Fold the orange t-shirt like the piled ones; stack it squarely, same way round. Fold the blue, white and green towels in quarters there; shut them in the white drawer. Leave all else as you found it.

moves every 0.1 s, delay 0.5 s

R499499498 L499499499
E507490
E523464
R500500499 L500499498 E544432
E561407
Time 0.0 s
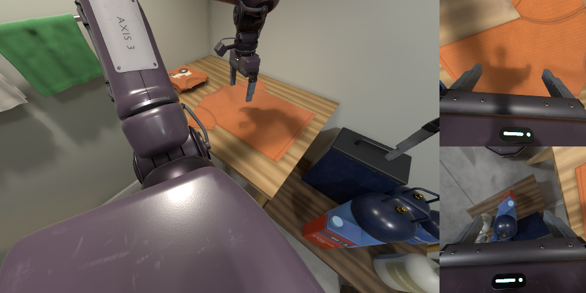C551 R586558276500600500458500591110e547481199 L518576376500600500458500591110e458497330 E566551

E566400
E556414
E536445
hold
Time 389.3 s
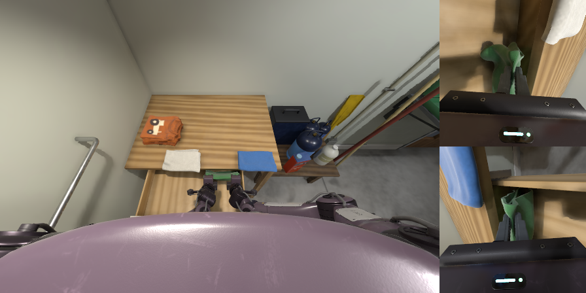C558 R520707325500572570499570428008e584613265 L485707325500572570500430572007e428623238 E500558

R500511486493500500500 L499510486493500500500
R500510486492500500500 L499510486493500500500
R500510485492500500500 L499510486492500500500
R500510487493500500500 L500510486492500500500
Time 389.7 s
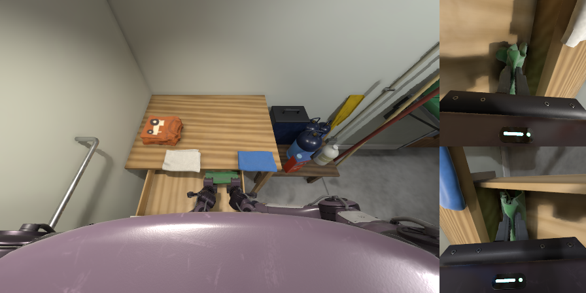C558 R520711320500578563499563422008e585614263 L485711320500578563500437578007e428623237 E500558

R500510487493500500500 L500509487493500500500
R500509487493500500500 L499509488494500500500
R500508489493500499500 L500508489494500500500
R500508489493500499500 L499508489493500500500
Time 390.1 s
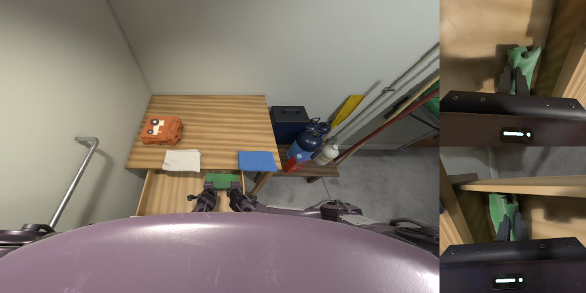C558 R520716314500584555499555416008e585615260 L485716314500584555500445584007e429623236 E500558

R500507490494500500500 L499508490494500500500
R500506491495500500500 L499507491495500500500
R500505492495500500500 L499505492495500500500
R500505493495500500500 L500504493495500500500
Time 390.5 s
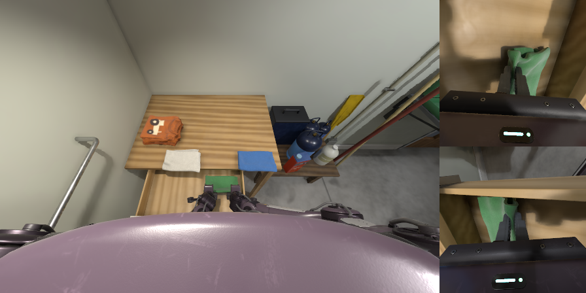C558 R520721309500589546499546411008e585616258 L485720309500589546500454589007e429623235 E500558

R500503495 L500503495
hold
hold
hold
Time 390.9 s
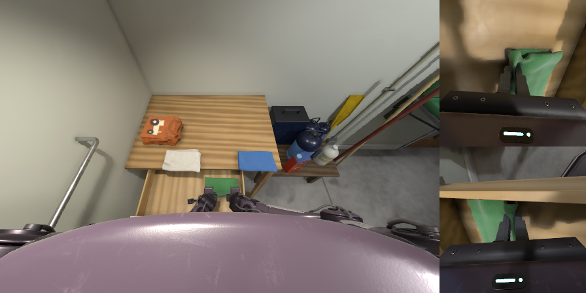C558 R520724305500592539500539408008e584616256 L485724305500592539500461592007e430623234 E500558

R500501500501500500500 L500500500501500500500
R500501502502500500500 L500500502502500500500
R500501504503500500500 L499501504503500500500
R500501505504500500500 L499501505504500500500
R500501507505500500500 L500501506505500500500
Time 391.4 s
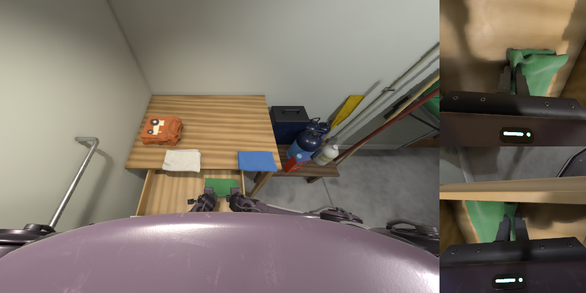C558 R520725304500593536500536407008e584617255 L485725304501593536500464593007e431623234 E500558

R500501508505500500500 L500501508505500500500
R501501508506500500500 L500501508506500500500
R501501509506500499500e495500507 L499500509506500500500
R500501510506501499500 L499500510506500500500
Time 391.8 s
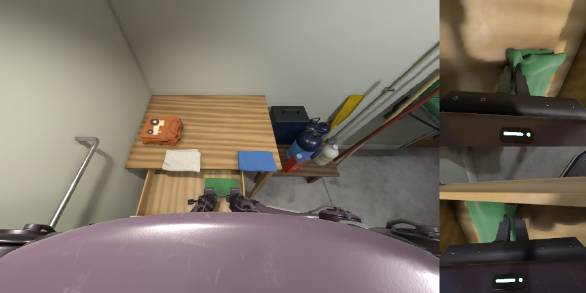C558 R520725306500591541500541409008e583617256 L485725306501591541500459591007e431623234 E500558

R500500511506501500500 L499500510506500500500
R501500510507500500500 L500500510507499501500
R501500511507500500500 L500500511507499501500
R501500511506500500500 L500500511506500500500
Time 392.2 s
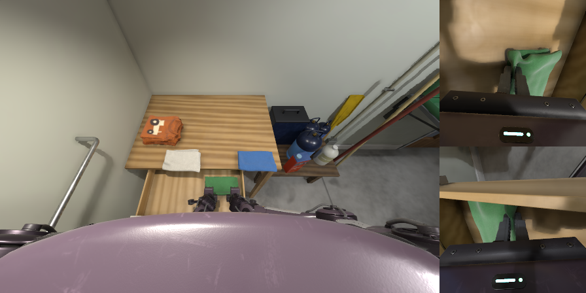C558 R520726308500588547500547412008e582617257 L485725308501588547500453588007e432623235 E500558

R500500512506500500500 L499500511506500500500
R500500512506500499500 L499500511506500500500
R500499511506500499500 L499500511505500500500
R500499510505500500500 L499500510505500500500
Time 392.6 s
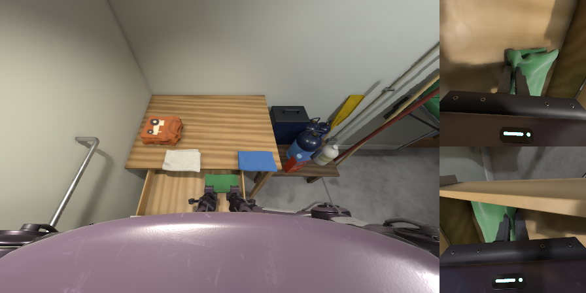C558 R520726313500583556499556417008e579618259 L485725313500583556500444583007e434624237 E500558

R500500510505500500500 L499500509505500500500
R501500509505500500500 L500499508504500500500
R500499506 L500500507503500500500
R500499504502500500500
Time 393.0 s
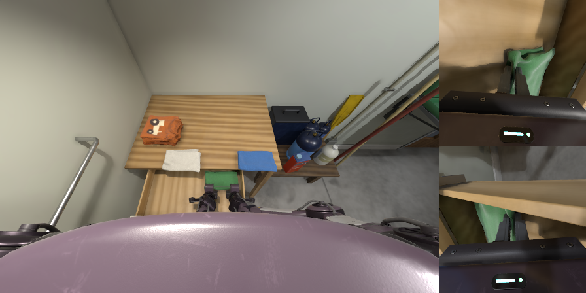C558 R520726317500579561500561421008e576618260 L485725317500579561500439579007e436624239 E500558

hold
hold
L499499501501500500500
R500500500501500500510 L499499501501500500510
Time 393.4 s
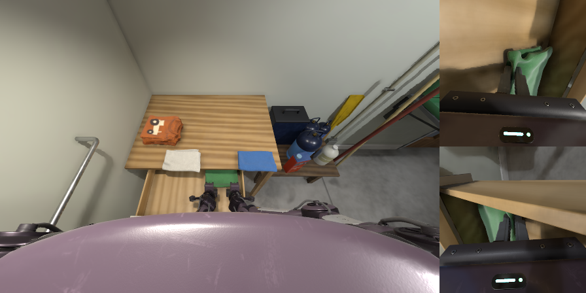C558 R520726321500575566500566425008e574619261 L485725321501575566500434575007e438624241 E500558

R500499500501500500508 L500498500501500500509
R501497499500500499512 L500497500501500500513
R501497499 L500497500
R499496499500500500504 L500497499500500500515
R499493496 L500494495499500500500
R499490492499500500504 L499490491498500500504
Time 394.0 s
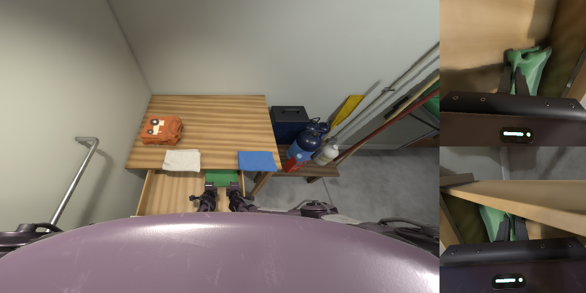C558 R520725321500574567499567426008e573619261 L485725322501575567500433575007e438624241 E500558

R499486488497500500500 L499486488497500500500
R500481487497500500506 L500481487497500500506
R500472488500500500500 L500472487500500500500
R500464490503500500505 L501464490503500500505
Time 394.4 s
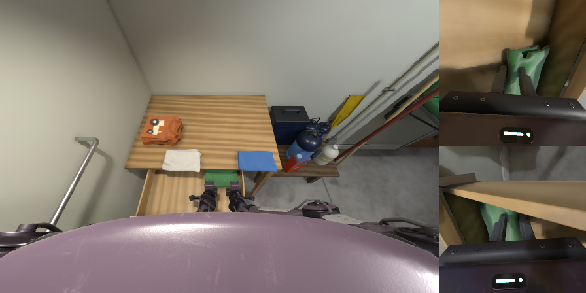C558 R520723321500575566500566425022e575618261 L485724321501575566500434575022e437624240 E500558

R502462493505500500500e517490507 L502462494505500500500
R504464498506500500504e514490509 L504463499507500500504
R509466502507500500500e513490508 L509466502507499500500
R514469504507501500500 L514469505507499500500
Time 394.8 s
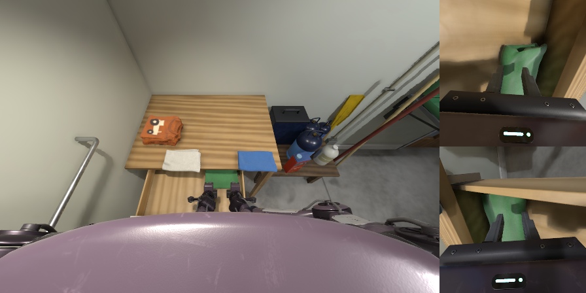C558 R520717316500577564500564423032e581616260 L485717316501577564500436577032e431623236 E500558

R517477505507500500500 L517476505507500500500
R518485505506500500504 L517485505506500501504e512503507
R519490505505500500500 L519490505505500500500
R520493505504500500500 L521493505504500500500
